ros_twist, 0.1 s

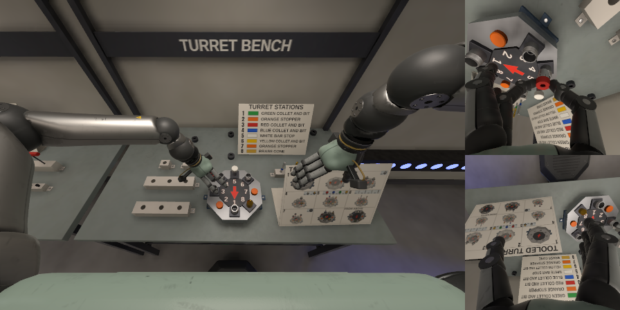R 372 -264 354, 0 0 -100, 0 100 0, 126, tips 0 -75 145, 23 74 147, 0 74 147, -23 74 147. L 503 93 171, 18 -29 -94, 84 55 0, 17, tips 0 19 144, 23 -78 145, 0 -16 145, -23 -81 144. Base. Head 0 50. Camera 132 -1 751, 64 0 -77, 0 -100 0

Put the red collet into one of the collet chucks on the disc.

right_twist: {linear: {x: 0.000, y: 0.000, z: 0.000}, angular: {x: 0.00, y: 0.00, z: 0.00}}
right_gripper: {position: 0.126}
right_thumb: {thumb_x: 0.000, thumb_y: 0.000, thumb_z: 0.000}
right_index: {index_x: 0.000, index_y: 0.000, index_z: 0.000}
right_middle: {middle_x: 0.000, middle_y: 0.000, middle_z: 0.000}
right_ring: {ring_x: 0.000, ring_y: 0.000, ring_z: 0.000}
left_twist: {linear: {x: -0.092, y: -0.018, z: -0.058}, angular: {x: 0.00, y: 0.02, z: -0.20}}
left_gripper: {position: 0.002}
left_thumb: {thumb_x: 0.000, thumb_y: 0.000, thumb_z: 0.000}
left_index: {index_x: 0.000, index_y: 0.000, index_z: 0.000}
left_middle: {middle_x: 0.000, middle_y: 0.000, middle_z: 0.000}
left_ring: {ring_x: 0.000, ring_y: 0.000, ring_z: 0.000}
cmd_vel: {linear: {x: 0.000, y: 0.000}, angular: {z: 0.00}}
head: {pan: 0.00, tilt: 0.00}
